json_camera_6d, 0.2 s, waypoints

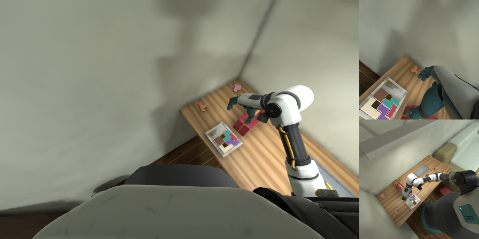R 261 -23 618, 0 51 86, -62 -68 40, 81, tips 15 -1 124, 23 94 125, 7 95 125, -10 41 66, -21 39 59. Base. Camera 1544, 0 -51 -86
{"arm": {"position": [0.261, -0.023, 0.618], "rotation": [-0.788, 0.532, -0.310, -0.615, -0.679, 0.400], "gripper": 0.081, "thumb": [0.015, -0.001, 0.124], "index": [0.023, 0.094, 0.125], "middle": [0.007, 0.095, 0.125], "ring": [-0.010, 0.041, 0.066], "little": [-0.021, 0.039, 0.059]}, "base": [0.000, 0.000, 0.000]}

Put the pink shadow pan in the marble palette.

{"arm": {"position": [0.261, -0.027, 0.622], "rotation": [-0.788, 0.530, -0.313, -0.615, -0.678, 0.403], "gripper": 0.080, "thumb": [0.015, -0.001, 0.124], "index": [0.023, 0.094, 0.125], "middle": [0.007, 0.095, 0.125], "ring": [-0.010, 0.041, 0.065], "little": [-0.021, 0.040, 0.059]}, "base": [0.075, -0.003, 0.154]}
